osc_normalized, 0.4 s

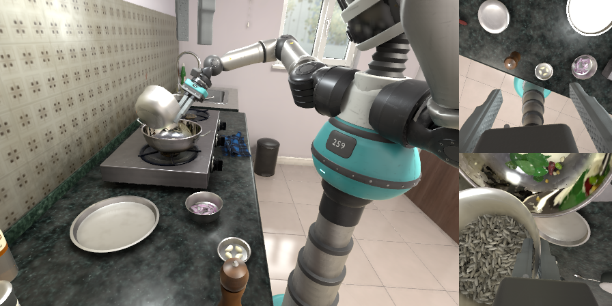R 310 -474 260, 65 13 -75, -54 77 -34, 6. L 398 -50 528, 0 0 -100, 0 -100 0, 80. Camera 525 307 529, -44 -78 -44, -89 46 8

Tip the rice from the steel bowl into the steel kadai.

[0.019, -0.027, -0.008, 0.313, -0.143, -0.198, 1.00, 0.000, 0.000, 0.000, 0.000, 0.000, 0.000, -1.00]
